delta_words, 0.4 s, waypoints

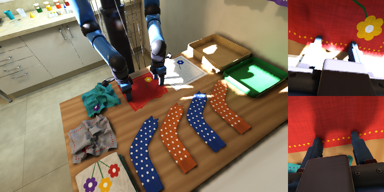R -148 587 494, 0 100 0, 48 0 -88, 60. L 39 587 599, 0 100 0, -47 0 88, 55. Base. Camera 601, -7 77 63, 100 8 0

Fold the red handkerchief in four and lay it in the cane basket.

R right 0 close 5 L right 0 tipaway 0
